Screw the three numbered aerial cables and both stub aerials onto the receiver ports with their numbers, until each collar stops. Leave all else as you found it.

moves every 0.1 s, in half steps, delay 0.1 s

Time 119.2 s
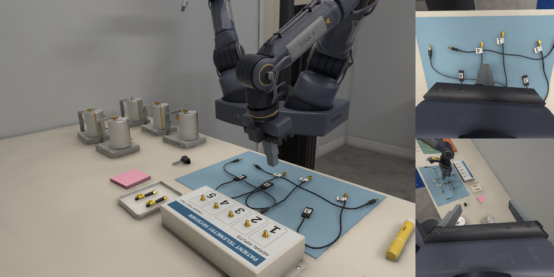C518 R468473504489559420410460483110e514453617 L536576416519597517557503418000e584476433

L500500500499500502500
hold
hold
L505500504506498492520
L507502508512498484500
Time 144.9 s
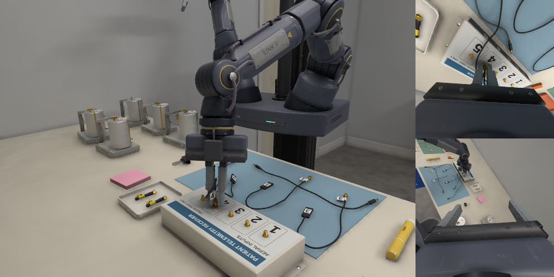C518 R468473504489559420410460483110e514453617 L500577376491597475595500468008e562490433

L499500502500616500500
L499500502500616500500
L501500503500614500500e528556471
L501500503500604500507
L501500503500564500500
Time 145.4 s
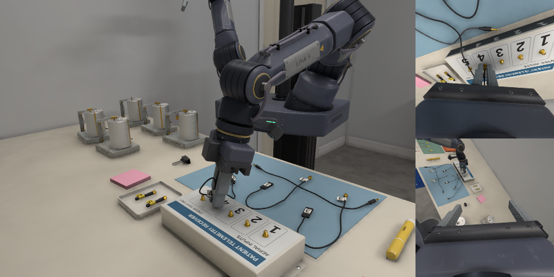C518 R468473504489559420410460483110e514453617 L500577376474596496518501402008e575498425

L501500503498524499500
L501500503498502499500
L500498500500480500500
L500498500500438500500
L502498501498404499500
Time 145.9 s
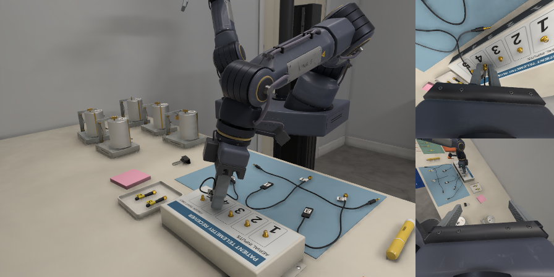C518 R468473504489559420410460483110e514453617 L500578376474597498510501401015e575501424

L502496501500386500500e478454523
L502498501500384500500
L503498499500382500500
L502498501500380500500
L502498501500380500500
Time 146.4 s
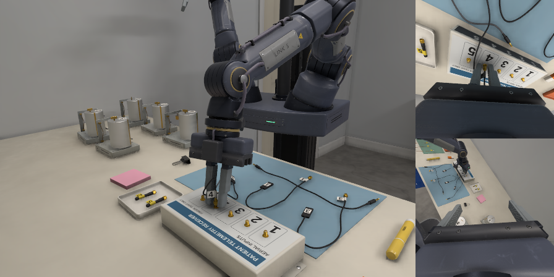C518 R468473504489559420410460483110e514453617 L500578376489597477591500459015e567491431

L502498501498388499492
L502498501498428499500
hold
L504498502499496502500
hold
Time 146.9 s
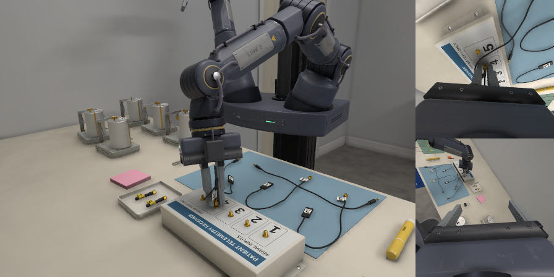C518 R468473504489559420410460483110e514453617 L501578376506596475597500523009e554493437

hold
hold
hold
hold
hold
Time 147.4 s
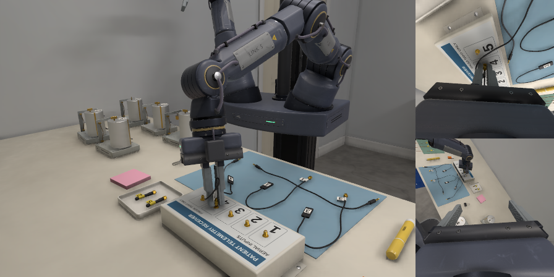C518 R468473504489559420410460483110e514453617 L501578376506596474597500523008e554493437

hold
hold
L502498501502550501500e532490485
L501500503502600501500
L501500503500618500500
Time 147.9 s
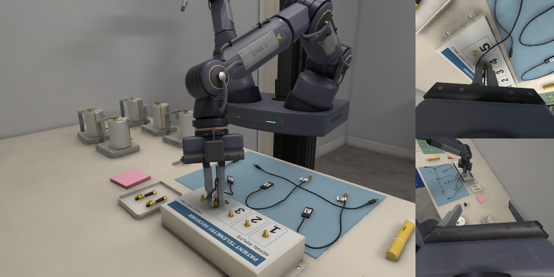C518 R468473504489559420410460483110e514453617 L500578376500597474600500499008e557492435

L501500503500622500500
L501500503501620498500
L501498503500616500500e551540465
L501498503500614500500
L501498503500612500506
